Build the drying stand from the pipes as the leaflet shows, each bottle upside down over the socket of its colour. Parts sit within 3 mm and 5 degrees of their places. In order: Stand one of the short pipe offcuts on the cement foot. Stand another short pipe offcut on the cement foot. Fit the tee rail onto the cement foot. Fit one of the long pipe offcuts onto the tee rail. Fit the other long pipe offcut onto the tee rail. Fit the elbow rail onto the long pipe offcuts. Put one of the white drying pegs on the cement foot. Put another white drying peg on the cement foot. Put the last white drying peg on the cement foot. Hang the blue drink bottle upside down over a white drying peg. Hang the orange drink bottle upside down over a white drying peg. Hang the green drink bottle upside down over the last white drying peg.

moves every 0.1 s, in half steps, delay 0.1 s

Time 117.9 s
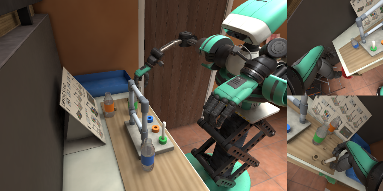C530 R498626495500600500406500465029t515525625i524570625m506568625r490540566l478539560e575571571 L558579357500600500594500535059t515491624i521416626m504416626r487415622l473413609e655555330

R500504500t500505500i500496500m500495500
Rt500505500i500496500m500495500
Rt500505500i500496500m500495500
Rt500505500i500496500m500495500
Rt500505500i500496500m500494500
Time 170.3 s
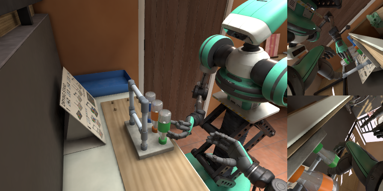C530 R528628401404474491509502400068t515505625i524588625m506588626r490540565l479539560e598646510 L564625369407488534466498406068t514495624i521412625m504412625r487411622l473411609e680609347

R554488512512504501500
R555480518512502501500
R553476523512504501500e536496520
R551478523512504501500
R545480521512504501500
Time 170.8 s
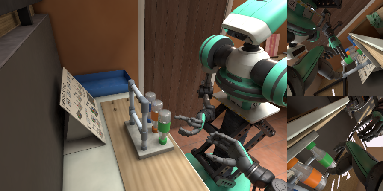C530 R541625404404474491506512401068t515505625i524588625m506588626r490540566l479539560e608645513 L564625369407488534466498406068t514495624i521412625m504412625r487411622l473411609e680609347

R536482516509502500500
R520488510
R509496505
hold
R500500500
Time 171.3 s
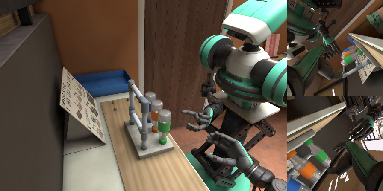C530 R549621408404474491505518402068t515505625i524588625m506588626r490540566l479539560e614644516 L564625369407488534466498406068t514495624i521412625m504412625r487411622l473411609e680609347

hold
hold
hold
hold
hold
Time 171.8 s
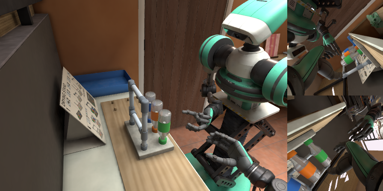C530 R549622408404474491505518402068t515505625i524588625m506588626r490540566l479539560e614644516 L564625369407488534466498406068t514495624i521412625m504412625r487411622l473411609e680609347

hold
hold
hold
hold
hold
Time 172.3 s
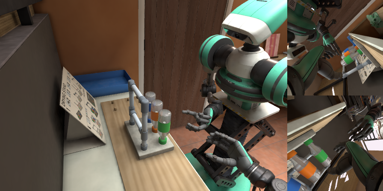C530 R549622408404474491505518402068t515505625i524588625m506588626r490540566l479539560e614644516 L564625369407488534466498406068t514495624i521412625m504412625r487411622l473411609e680609347

done
